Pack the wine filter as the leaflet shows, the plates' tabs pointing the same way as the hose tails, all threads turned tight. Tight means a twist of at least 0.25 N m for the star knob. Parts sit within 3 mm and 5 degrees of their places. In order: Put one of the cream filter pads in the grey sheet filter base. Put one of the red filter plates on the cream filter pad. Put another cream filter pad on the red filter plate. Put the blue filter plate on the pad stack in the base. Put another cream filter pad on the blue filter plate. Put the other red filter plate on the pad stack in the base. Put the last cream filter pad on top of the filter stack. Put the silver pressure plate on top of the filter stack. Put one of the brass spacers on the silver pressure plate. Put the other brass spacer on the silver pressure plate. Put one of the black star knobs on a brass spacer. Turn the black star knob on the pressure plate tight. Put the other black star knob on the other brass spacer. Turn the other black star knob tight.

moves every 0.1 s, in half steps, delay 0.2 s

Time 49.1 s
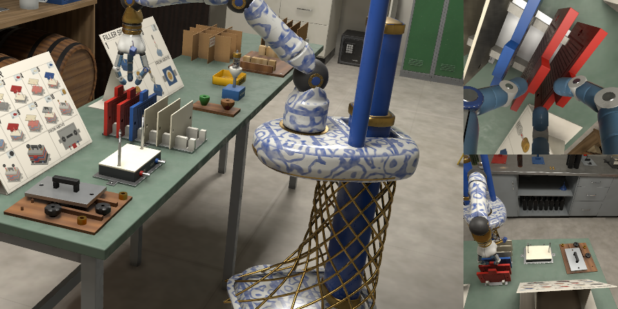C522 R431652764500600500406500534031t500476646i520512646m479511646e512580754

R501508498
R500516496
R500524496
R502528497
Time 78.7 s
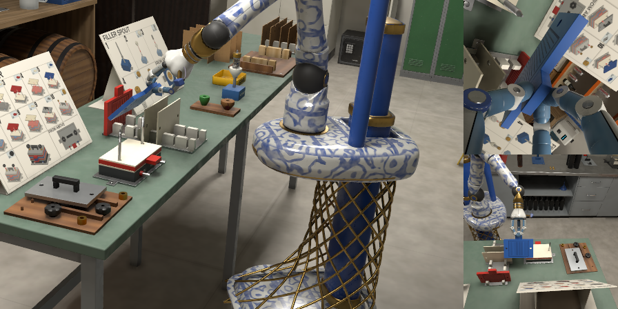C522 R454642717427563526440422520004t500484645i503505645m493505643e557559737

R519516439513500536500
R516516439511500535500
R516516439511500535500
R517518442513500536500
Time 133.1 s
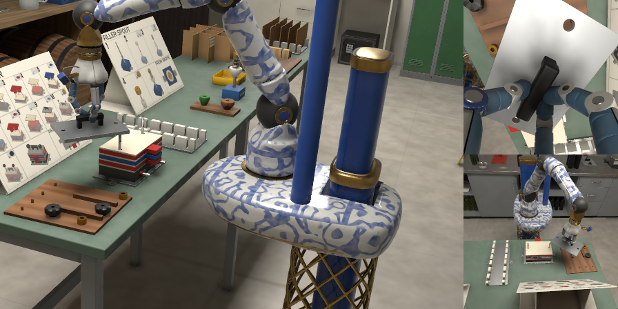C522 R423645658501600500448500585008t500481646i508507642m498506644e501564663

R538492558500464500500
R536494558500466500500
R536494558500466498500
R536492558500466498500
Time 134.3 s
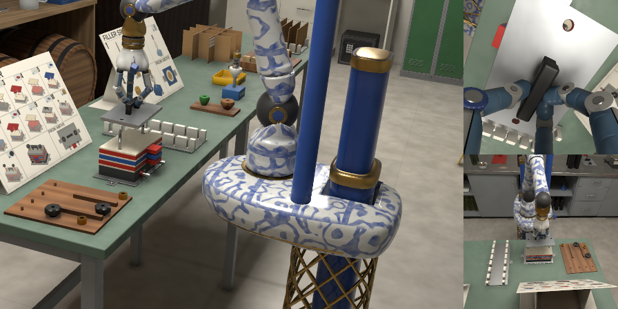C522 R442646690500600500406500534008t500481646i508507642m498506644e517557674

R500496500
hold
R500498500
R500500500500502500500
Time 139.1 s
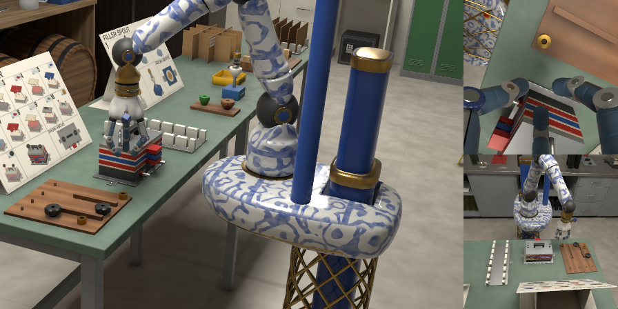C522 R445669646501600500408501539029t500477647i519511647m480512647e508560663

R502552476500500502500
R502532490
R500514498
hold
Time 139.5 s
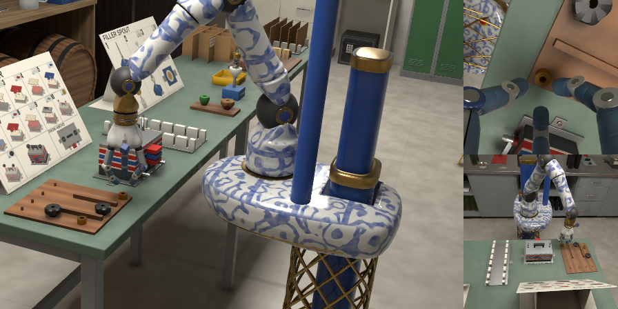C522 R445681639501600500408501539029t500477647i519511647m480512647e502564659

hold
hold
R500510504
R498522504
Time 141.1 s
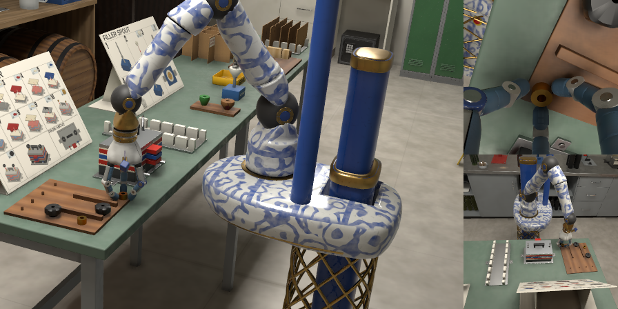C522 R445691640500600500408500538023t500481647i517510647m483510647e496567657

Rt500505500i495497500m505498500
Rt500501500i499499500m501500500
Rt500506496i492495495m507495495
Rt500512494i485491491m515491491
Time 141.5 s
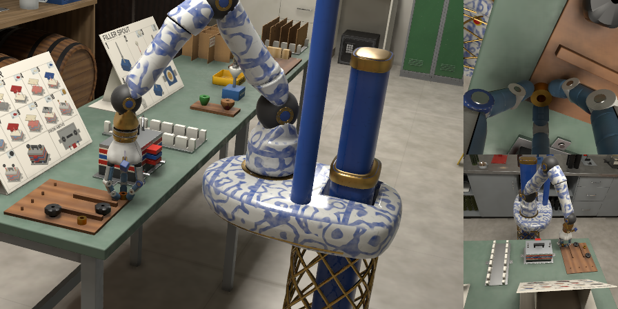C522 R445691640500600500408500538018t500483648i515509648m485509648e496567657

Rt500516492i480488487m519489488
Ri481489488
R500492500
R500480500
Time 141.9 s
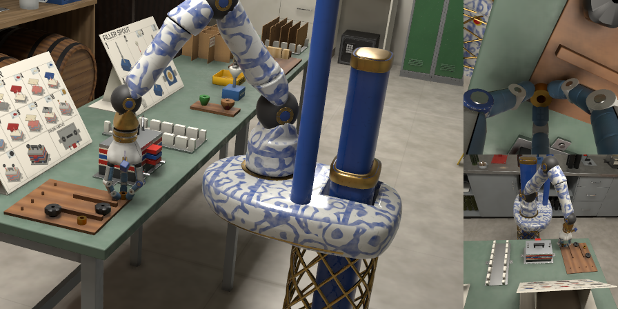C522 R445691640500600500408500538015t500485646i514508646m486508646e496567657

R500464502
R500446504
R500430516
R502420534
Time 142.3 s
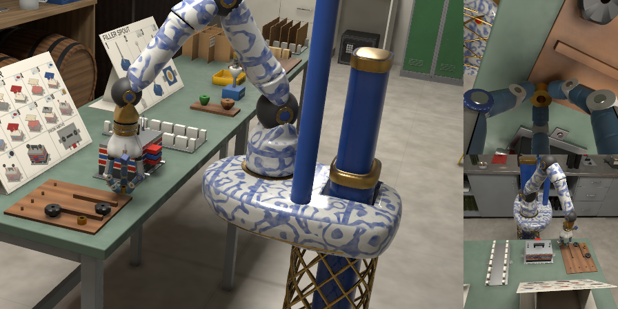C522 R445683641499600500408499538015t500485646i514508646m486508646e501564659

R504418548500502498500
R504418556500504498500
R504420564
R503426574502504500500
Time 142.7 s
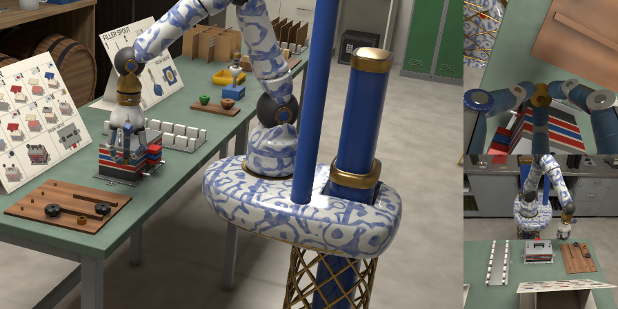C522 R445665650499600500408500539015t500485646i514508646m486508646e512558665

R505442582502504498500
R505458592500504498500
R505474600500504498500
R507488604502504498500
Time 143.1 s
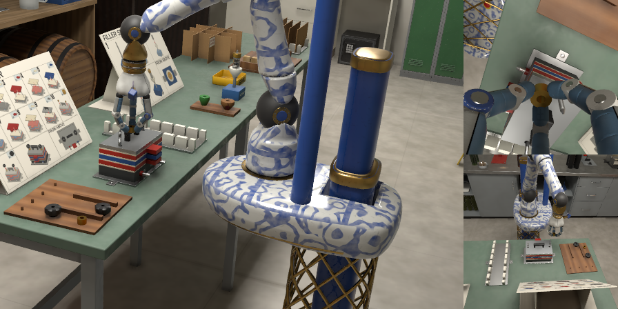C522 R446652668499600500409500542015t500485646i514508646m486508646e521556670

R509496604502504500500
R507498604502504500500
R507498600
R505502590502502500500
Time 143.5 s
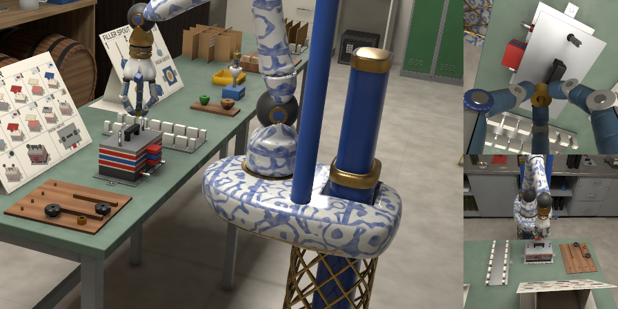C522 R448650692500600500410500544015t500485646i514508646m486508646e521556674

R505508568502504500500
R504516536
R502518512
Ri482488489
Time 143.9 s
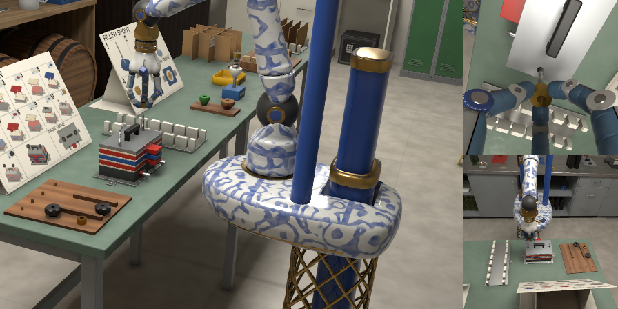C522 R449652707500600500411500546015t500485646i514508646m486508646e517557677

hold
hold
hold
R500504500498500500500
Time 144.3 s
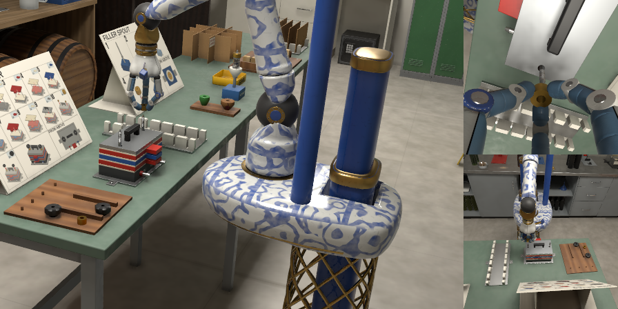C522 R449653707500600501411499546015t500485646i514508646m486508646e517557677

R500510500496500502500
R500516502494500502500
R502520502494500502500
R502522502494500502500
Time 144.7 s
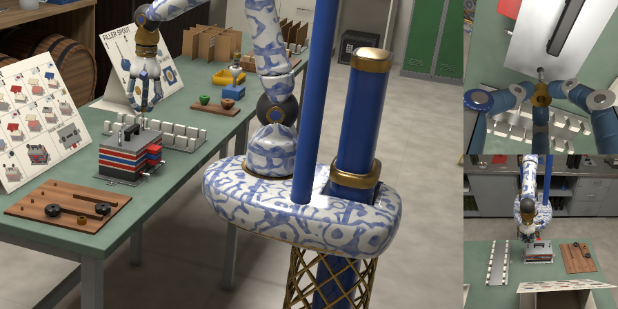C522 R449655707499600498411500546015t500485646i514508646m486508646e516557678

R502522502494500502500
R502522502
R502526502e486506498
R504528502e484506496
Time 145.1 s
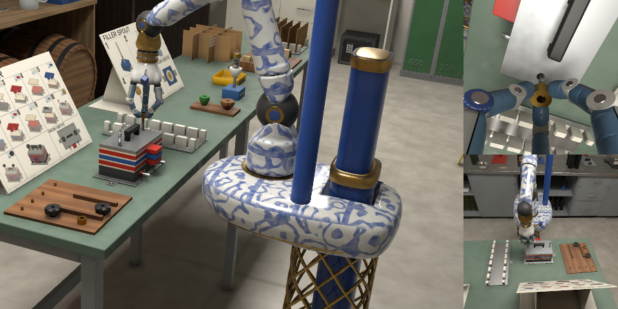C522 R449660707498600494411501546015t500485646i514508646m487508646e514558679

R504528502
R502524502502500500500
R502520500504500500500
R502516498504500498500
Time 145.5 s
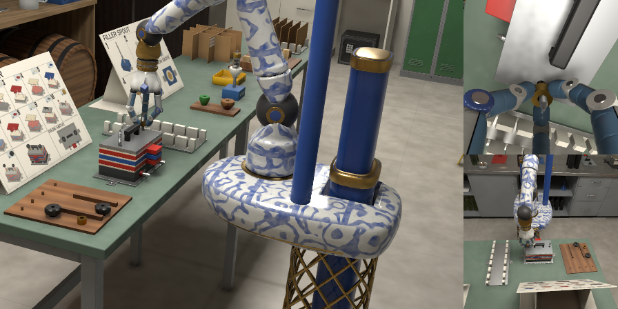C522 R449666707498600494411500546015t500485646i515508647m487508646e510559679

R502510498504500498500
Rm516489490
R502500500
hold
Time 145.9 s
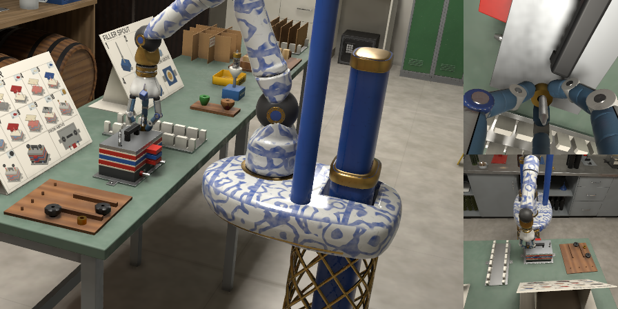C522 R449669707498600497411500546015t500485646i515508647m487508646e509560679

hold
Rt500507497i490494495m509494496
R502498500t500499500i499500500m501500500
R502492500i501500500m499500500
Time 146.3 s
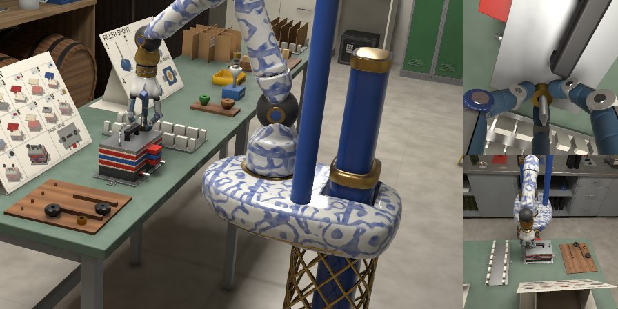C522 R449669707498600497411500546016t500485646i515508647m487508646e509560679

R500484500t500498500i501500500m499500500
R500462500i501500499m498500499
R500442498t500497499i502501499m498501499
R496434482t500495500i504502500m496502500
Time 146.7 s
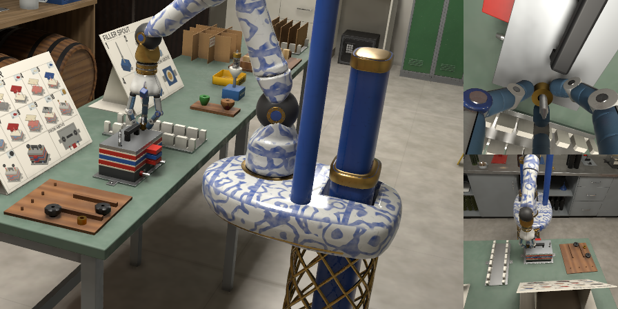C522 R449664707498600497411500546020t500483647i517509647m485509646e512559678

R488440462i503502500
R483466432500498498500
R477492408502494498500m498501500
R475506396502488500500t500499500
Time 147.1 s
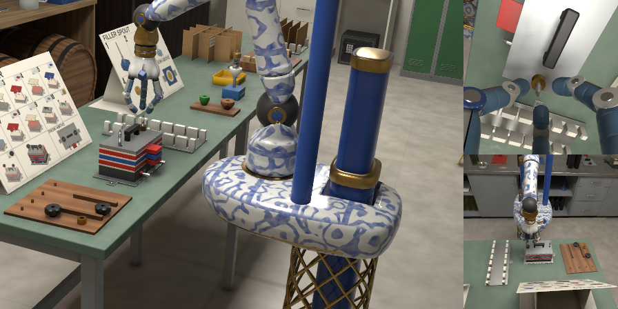C522 R447652698499600497411500546028t500478646i520511647m481511646e518557675

R475506394500486500500
R475506396500484500500
R475506394500482500500
R475504394500480500500
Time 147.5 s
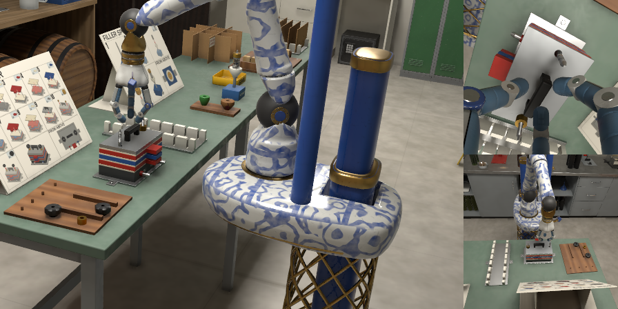C522 R442654675499600499407500536030t500477646i520511647m480512646e516557671

R475506396498480500500
R473508396498482502500
R475512396500482502500
R477520396500480500500
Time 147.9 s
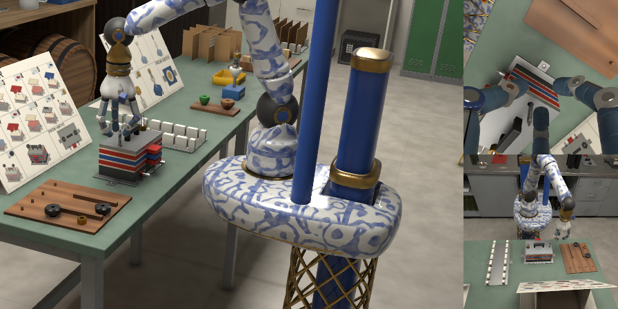C522 R436655651500600499402500522030t500477646i520511647m480512646e509560665

R477530400500482500500
R477542404500482500500
R479550408500480502500
R479556412498480502500
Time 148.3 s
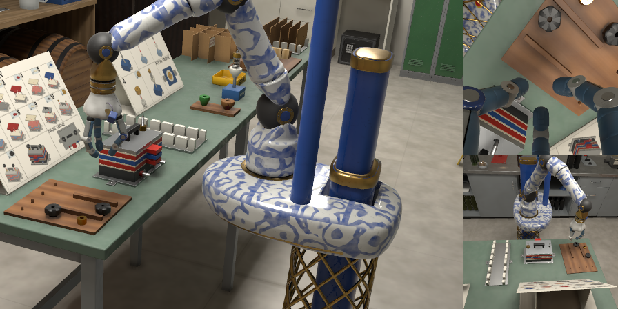C522 R431662628500600501400500508030t500477646i520511647m480512646e499566656

R479560416498482502500
R481562424500484502500
R484558436500484500500
R490546462498488500500
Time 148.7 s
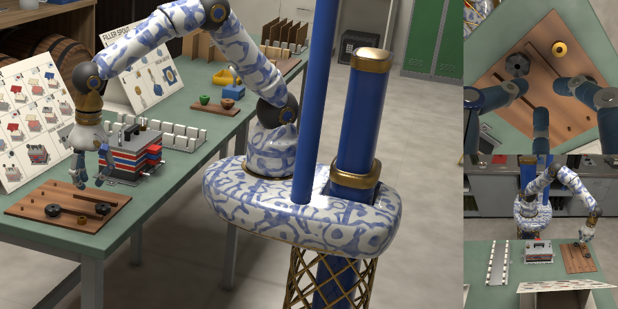C522 R427675609500600501400500494030t500477646i520511647m480512646e489576646

R494534486498492502500
R498516498
hold
hold
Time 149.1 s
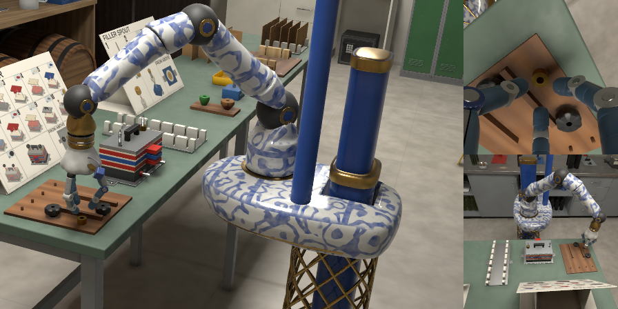C522 R426682604500600501401500487030t500477646i520511647m480512646e485581642

R500500502
R500500500500498500500
R500504500
R502512500500500498500
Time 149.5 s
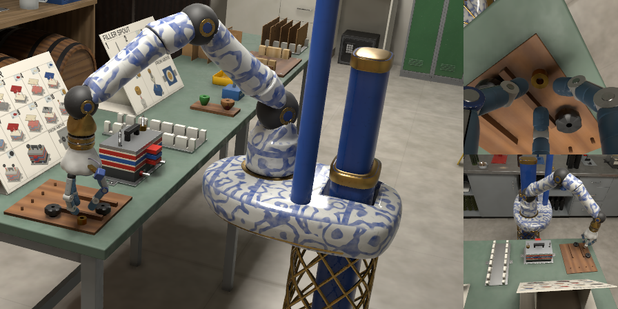C522 R426682604500600500401500487030t500477646i520511647m480512646e485581642

R504522500
R502528500
R502526500
R500522500
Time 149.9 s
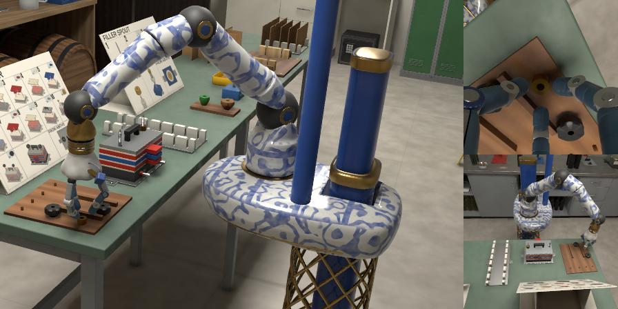C522 R426687604501600501401501487030t500477646i520511647m480512646e484583641

R500514502
R500506502
R500502500498500500500
hold
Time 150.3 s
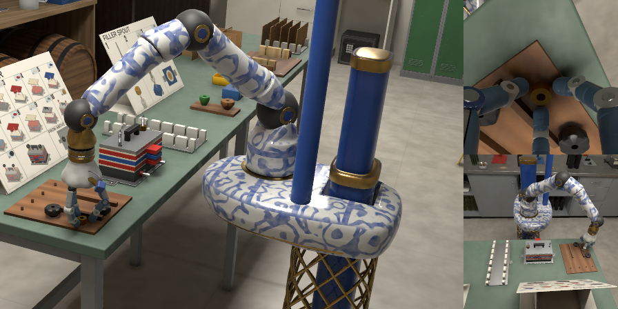C522 R426690604501600501401501487030t500477646i520511647m480512646e483584641

hold
Rt500505500i495497500m503498500
hold
Rt500505500m503498500
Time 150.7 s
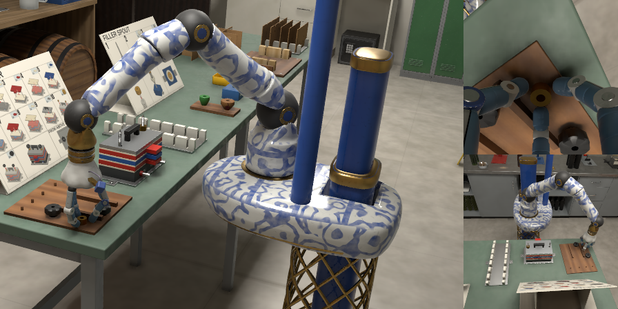C522 R426690604501600500401501487028t500478646i519511647m481512646e483584641

Rt500505500i495497500m504498500
Rt500505500i495497500m504498500
Rt500499500i499500500
Rt500503498i495497497m503498498
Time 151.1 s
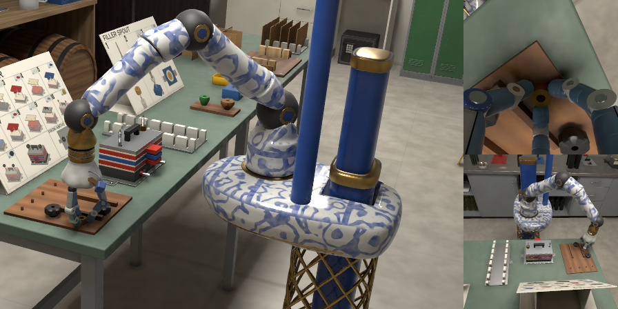C522 R426690604501600500401501487019t500483647i515508648m484509647e483584641

Rt500510496i488493493m510494495
Rt500515493i482489489m515491491
Rt500511495i486491492m513493493
R500492500
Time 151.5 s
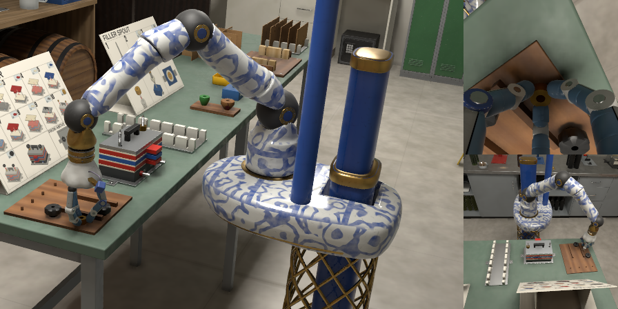C522 R426690604501600500401501487016t500485647i513508647m485509646e483584641

R500480500
R500462502
R502442506
R504426520
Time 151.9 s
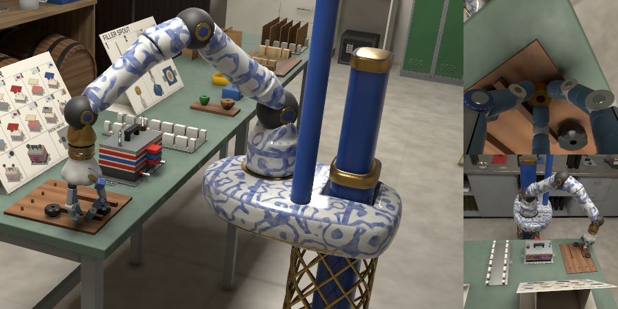C522 R426686604501600500401501487016t500485646i514508647m485509646e484582642

R506418540
R508416556t500512494i484490491m514491492
R512418562t500513494i483489490m516490491
R511422570t500515492i481488488m518489489
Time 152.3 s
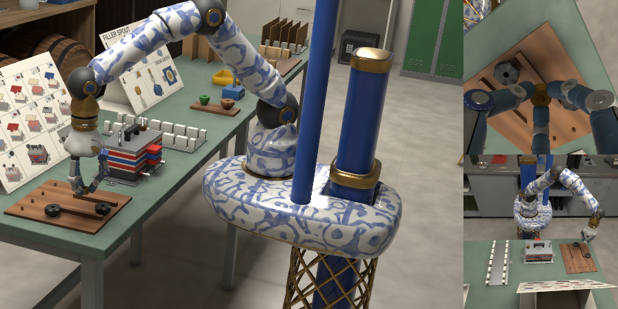C522 R427669612500600499401500487016t500485646i513508647m486509646e491573649

R513430580
R515446590
R515464598
R515478604
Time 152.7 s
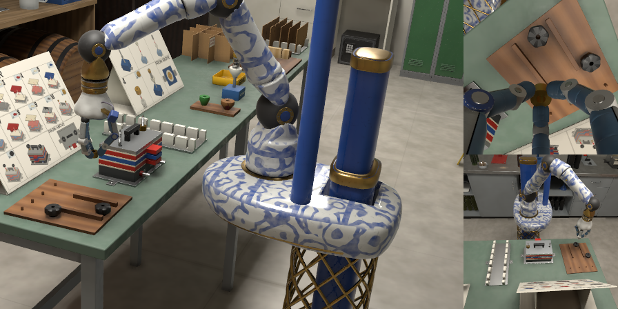C522 R430654629500600499401500486015t500485646i513508647m486509646e501564659

R517490606
R519496606
R519496606
R517498602
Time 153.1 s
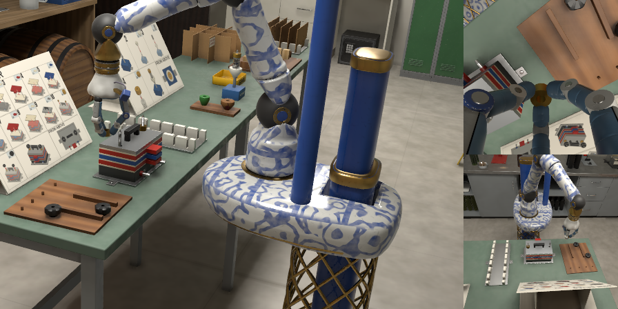C522 R433651652500600499401500486015t500485646i513508647m486509646e508560667

R515500594
R511506570
R508518536
R502518514t500512494i484490491m515491492
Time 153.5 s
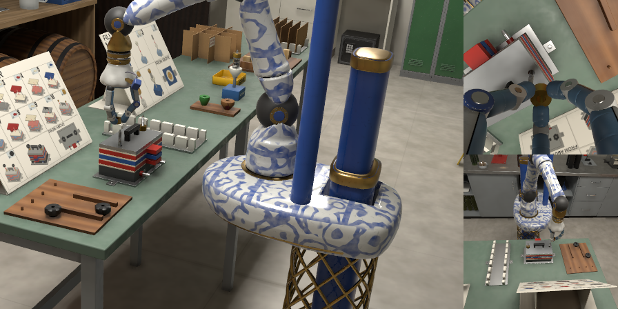C522 R437651672500600499401500486015t500485646i513508647m486509646e512558672

R500508504t500510495i487491492m512493493
hold
hold
Ri486492493
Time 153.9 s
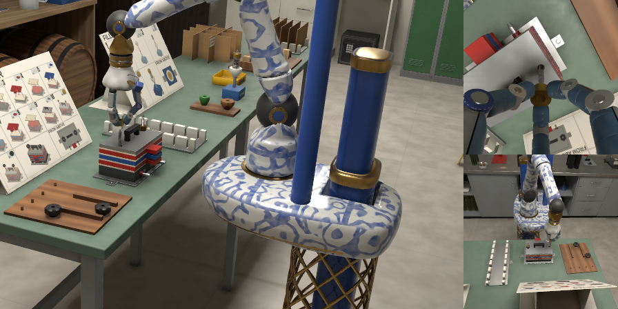C522 R437653674501600500401500486016t500484646i514507647m486509646e511559672

R500500500
R500504498502500498500
R502508496504500498500
R500512496506500498500
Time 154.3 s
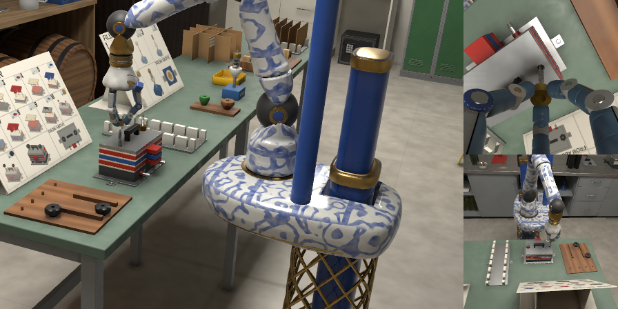C522 R437654674501600500401501486016t500484646i514508647m486509646e511559672

R502516498506500498500
R500520496506500498500
R500522496506500498500
R500522498
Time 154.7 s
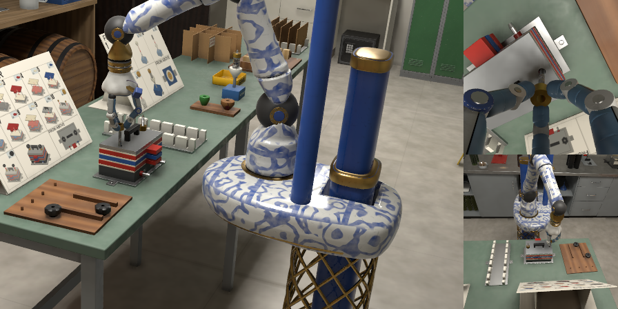C522 R437658673503600505401503487016t500484646i514508647m486509646e508560671

R500524498
R500528498
R498528496t500512495i486491492m513492493e486506490
R500524498t500513494i485490491m515491492
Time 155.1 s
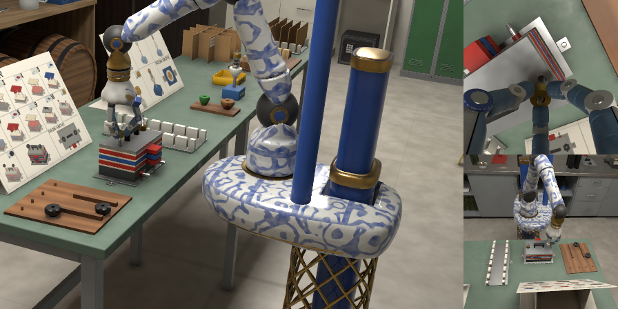C522 R437663673503600506401504487016t500484646i513508647m485508646e506561671

R500520500496500502500t500515492i484489489m517491490
R502514502494500502500t500516492i483488489m519491490
R502510502496500502500t500514493i486490491m516492491
Rt500511495i488491493m513494494
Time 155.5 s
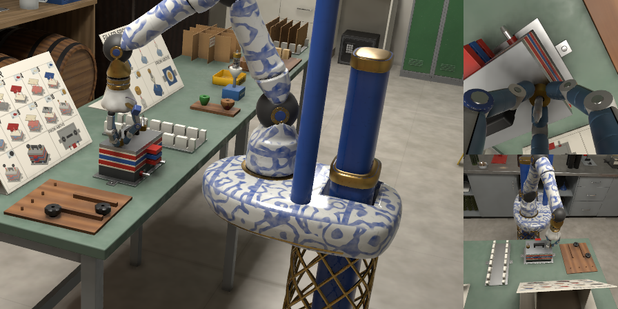C522 R437668673502600504401503487015t500484646i513507647m485508646e504562670

Rt500512494i487491492m514493493
Rt500513494i485490491m515492492
Rt500515492i483489489m517490490
Rt500512494i487491492m514492492
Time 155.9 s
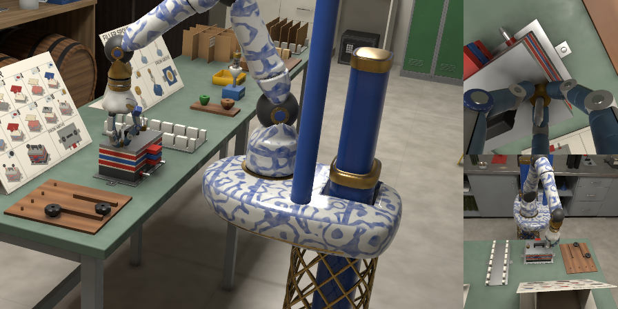C522 R437668673502600503401502487016t500484646i513507647m485508646e504562670

Rt500504498i495497498m505497498
R500500502t500499500i501500500m500501500
R500494500t500499500i501501500m499501500
R500484500t500498500i501501500m498501500
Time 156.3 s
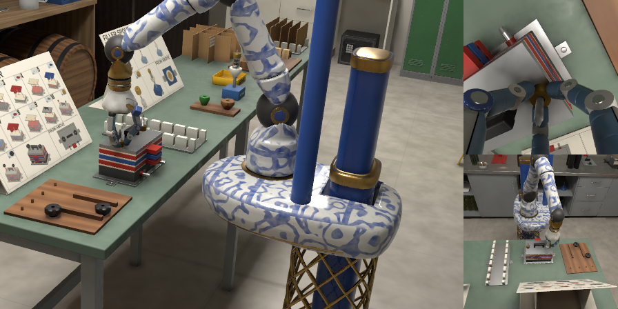C522 R437668673502600503401502487018t500483646i514508647m484509646e504562670

R500462500t500498500i502501500m498501500
R500442498t500494500i506503500m495503500
R498436480t500489500i510506500m491506500
R496444458t500489500i511506500m490506500
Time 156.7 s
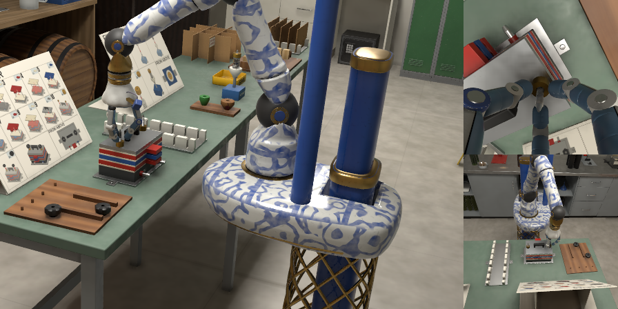C522 R437660673502600503401502487024t500480647i517510647m482510646e508560670

R497470428498492500500t500492500m494504500
R497498404496482500500
R497512392498470500500
R497518390498462498500
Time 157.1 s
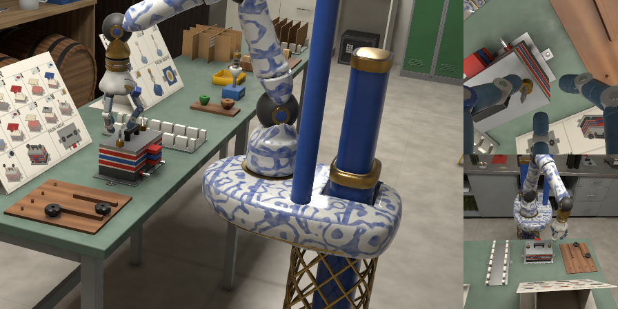C522 R437653658501600502402502480046t500469647i527516647m473516646e510559667

R497526394496456498500
R497538400496450500500
R497554410496448502500
R499566418496450500500
